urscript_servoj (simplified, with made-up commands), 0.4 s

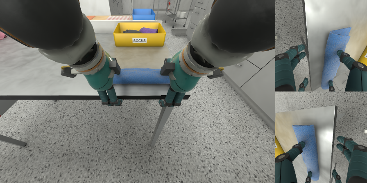R joints 104 39 -123 123 35 -55 -49, 410 -87 814, 47 9 -88, -88 -1 -47, 86, tips 0 -52 146, 12 51 147, -12 51 147. L joints 102 38 -120 121 38 -55 -51, 413 69 815, 45 -10 -88, 89 1 46, 86, tips 0 52 146, 12 -51 147, -12 -51 147. Torso joints 483. Base. Head 0 48. Camera 187 0 1037, 67 0 -74, 0 -100 0
right: servoj([1.8101, 0.6756, -2.1510, 2.1436, 0.6181, -0.9533, -0.8566])
right: rq_move(82)
right: set_thumb([0.000, -0.052, 0.146])
right: set_index([0.012, 0.051, 0.147])
right: set_middle([-0.012, 0.051, 0.147])
left: servoj([1.7853, 0.6561, -2.0926, 2.1062, 0.6706, -0.9593, -0.8947])
left: rq_move(82)
left: set_thumb([0.000, 0.052, 0.146])
left: set_index([0.012, -0.051, 0.147])
left: set_middle([-0.012, -0.051, 0.147])
set_torso([0.483])
set_base([0.000, 0.000, 0.0000])
set_head([0.0003, 0.8361])

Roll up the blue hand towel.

right: servoj([1.7728, 0.6673, -2.1509, 2.1402, 0.5512, -0.9880, -0.8243])
right: rq_move(81)
left: servoj([1.7551, 0.6435, -2.0954, 2.1018, 0.6126, -0.9908, -0.8666])
left: set_thumb([0.000, 0.052, 0.145])
left: set_index([0.012, -0.051, 0.146])
set_head([-0.0012, 0.8357])
